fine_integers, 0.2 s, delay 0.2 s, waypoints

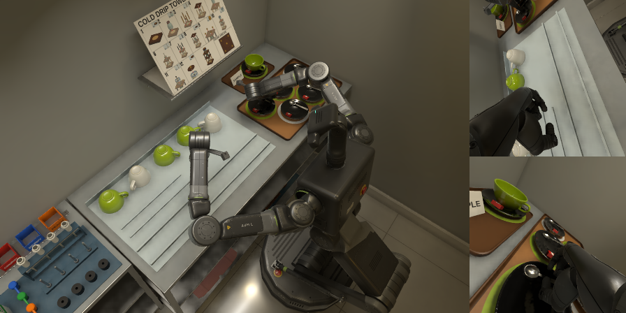R 593 -326 27, 0 -21 -98, -2 -98 21, 7, tips 17 31 106, 18 63 108, 7 43 74, -10 41 65, -22 40 58. L 494 287 156, 1 49 -87, -39 80 44, 13, tips 17 -27 107, 17 -67 108, 6 -43 74, -10 -40 66, -21 -39 60. Base. Camera -79 754 1284, 37 -45 -81, -77 -64 0
59343,-32625,2682,29265,-370,-34,664,1742,3117,10607,1770,6273,10803,654,4288,7353,-961,4098,6484,-2167,3994,5840,49399,28717,15637,-5889,28790,7446,1327,1693,-2698,10653,1718,-6731,10778,649,-4318,7436,-962,-4006,6616,-2150,-3897,5967,0,0,0

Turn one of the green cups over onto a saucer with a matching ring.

59340,-32641,12724,29228,-356,-110,586,1745,3109,10603,1813,6232,10701,650,4266,7348,-960,3999,6534,-2163,3915,5896,49397,28708,15638,-5887,28780,7467,1382,1671,-2709,10581,1701,-6723,10770,568,-4322,7412,-968,-4009,6589,-2132,-3894,5971,-1,-46,1
